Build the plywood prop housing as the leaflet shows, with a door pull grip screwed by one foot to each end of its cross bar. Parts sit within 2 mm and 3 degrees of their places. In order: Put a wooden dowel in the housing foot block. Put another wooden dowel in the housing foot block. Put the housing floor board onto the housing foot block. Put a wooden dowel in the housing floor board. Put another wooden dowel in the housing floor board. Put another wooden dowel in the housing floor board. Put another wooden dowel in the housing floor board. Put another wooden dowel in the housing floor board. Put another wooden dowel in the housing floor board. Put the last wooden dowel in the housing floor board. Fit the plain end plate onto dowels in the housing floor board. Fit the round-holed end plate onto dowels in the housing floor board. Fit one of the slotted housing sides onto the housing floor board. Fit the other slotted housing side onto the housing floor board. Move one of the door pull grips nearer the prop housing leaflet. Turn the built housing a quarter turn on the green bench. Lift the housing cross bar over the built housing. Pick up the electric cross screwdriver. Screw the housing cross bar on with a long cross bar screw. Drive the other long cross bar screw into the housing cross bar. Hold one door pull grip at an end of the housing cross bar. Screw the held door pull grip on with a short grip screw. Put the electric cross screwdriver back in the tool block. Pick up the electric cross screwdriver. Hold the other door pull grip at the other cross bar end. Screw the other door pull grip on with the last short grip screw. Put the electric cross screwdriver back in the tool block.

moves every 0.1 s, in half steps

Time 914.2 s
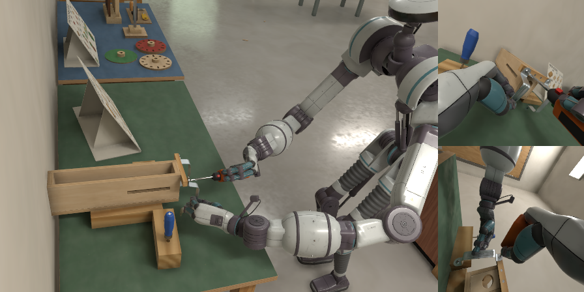C536 R533726516412512454533446423033t531534653i529591655m505586653e627751659 L511747502462540583592522532002t519458652i529436654m507436654e666719465

hold
R447510496
hold
hold
hold
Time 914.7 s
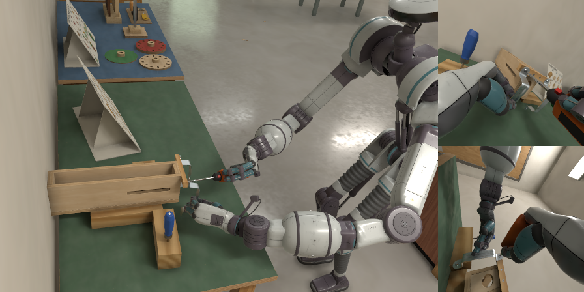C536 R534726516413512452534446423034t530535653i529592655m506587653e626751660 L511747502462540583592522532002t519459653i529437654m507436653e666719465

Lt505477492i500518492
R453508498
R478508504
R496506506
R498506505
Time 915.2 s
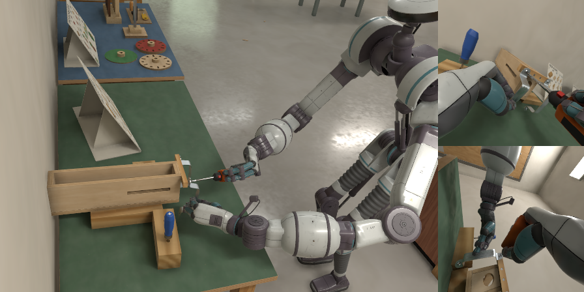C536 R534727517413513453534446423034t528535653i530591655m506588654e627751661 L510747502462540583592522532002t518459653i526438654m507437653e666718465

hold
hold
hold
Rt501538484
hold
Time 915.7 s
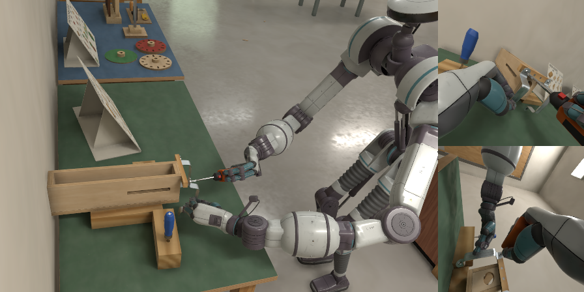C536 R534727517412513454533447422035t527534654i530590655m506587654e628752661 L510747502462540584592521532002t518460653i526438654m507436653e666718465

Lt507476492i503518492m499504498
hold
hold
Li501516493m500503499
hold
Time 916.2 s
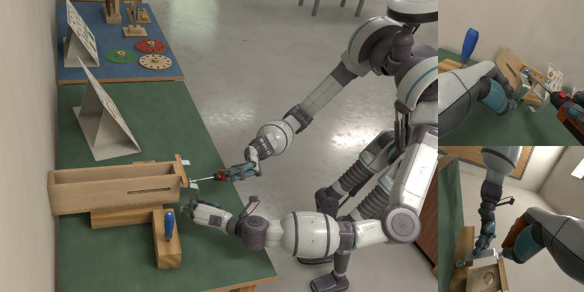C536 R534727517412513454533447422035t527533653i530590655m506587654e628752661 L510748502462540583592521532002t520460653i530438654m505436653e666718465

R497500504
R499500503 Li495512494
Rt502538484
hold
Li498515493
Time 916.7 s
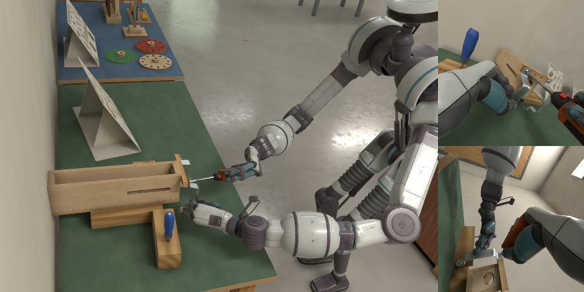C536 R535727517412513455532447422035t526533653i530590655m506587654e628752661 L510748502462540583592521532002t520459653i529437654m505436654e666718465

Li500516492
R497500504t504539485
hold
Li496514494
hold
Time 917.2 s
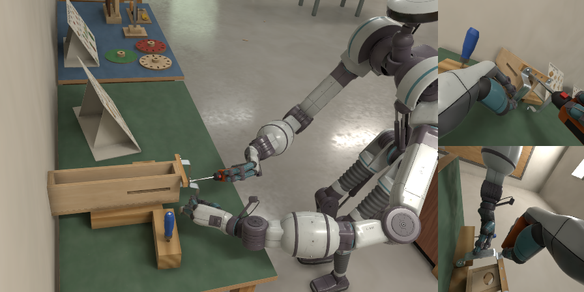C536 R535727517412513455532447422035t527533653i530590655m506587654e629752661 L510748502462540583592521532002t522460653i534438654m505436654e666718465

hold
hold
R498500501 L501500502502500499500t506476492i498516493m501504498
R498498501 L501500502503500496500
R498498501 L504500503504500494500
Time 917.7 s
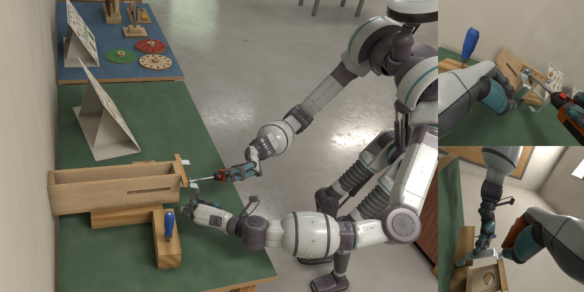C536 R535727517412513455532447422035t527533653i530590655m506587654e629752661 L510748502462539584592520532002t520459653i530437654m506436654e666718465

R499498498 L504500503505500493500
R499498498t504539484m500489497 L504500503505500493500
R499498498 L504500503505500493500
L504500503504500494500
R500498500 L502500504504500494500
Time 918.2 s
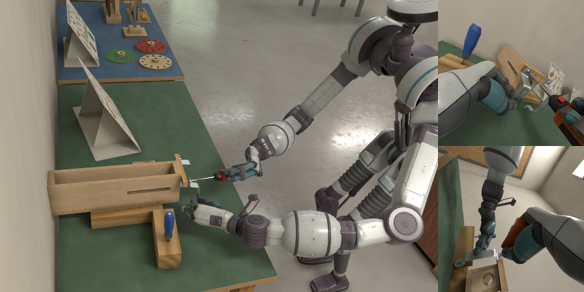C536 R535727517411513456532447421035t527533653i529589655m505586654e629752660 L511747503464538585593513533002t520459653i530437654m506436654e667715462

L501500502
hold
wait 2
Rt505540484i500472492
hold
hold
